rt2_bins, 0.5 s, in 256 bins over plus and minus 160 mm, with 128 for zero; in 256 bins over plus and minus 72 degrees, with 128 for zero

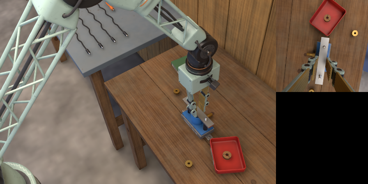R 791 -50 110, 0 0 -100, -100 0 0, 27. Camera 313 -652 1140, 24 60 -76, 86 -50 -12

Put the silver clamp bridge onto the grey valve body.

0 128 128 128 128 128 128 191
